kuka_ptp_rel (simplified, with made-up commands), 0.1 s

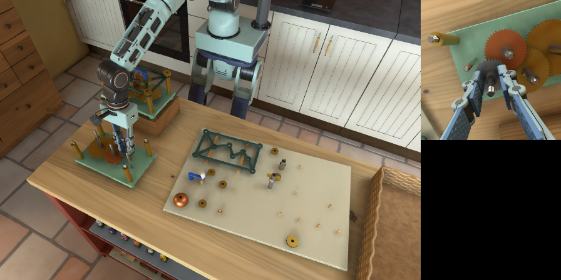R joints -3 56 -15 67 16 52 -14, 692 -67 923, 13 -2 -99, -1 -100 2, 25. Torso joints 402. Base. Camera 1120 446 1703, -58 -26 -77, -43 90 1

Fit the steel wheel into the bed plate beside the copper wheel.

PTP_REL {A1 -0.07, A2 -0.60, A3 -0.09, A4 -0.05, A5 -0.14, A6 0.62, A7 0.11}
